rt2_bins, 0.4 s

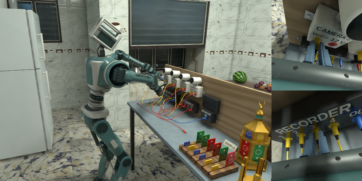R 680 33 77, 80 -1 -61, -15 -97 -18, 10. L 694 128 221, 77 -22 -61, -15 -97 16, 11. Base. Camera -463 -1346 663, 48 83 -29, 87 -50 0

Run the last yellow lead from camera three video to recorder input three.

0 128 128 128 128 129 129 192 128 128 128 128 128 128 255 128 128 128
